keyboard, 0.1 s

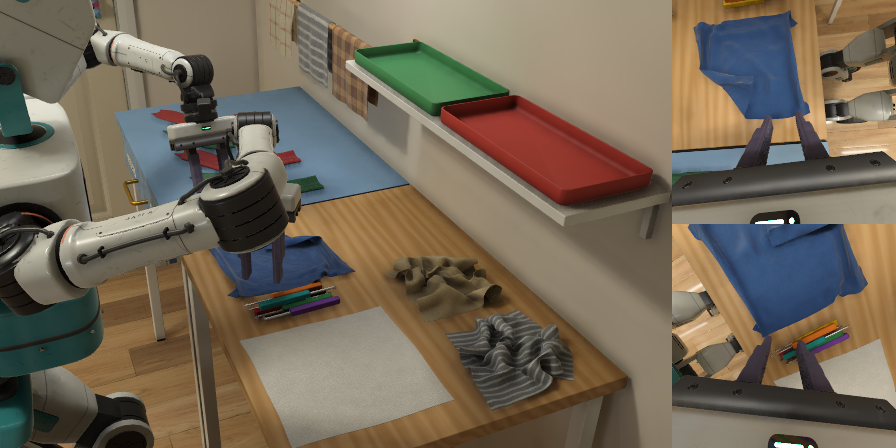R -123 712 1074, 0 100 2, 98 1 -19, 43. L -231 708 1307, 15 94 -31, -90 -1 -45, 40. Base. Camera 1554, 0 50 87, 100 0 0

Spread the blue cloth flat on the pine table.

R> a4 f1 w2 q3 L> a2 f1 s2 i1
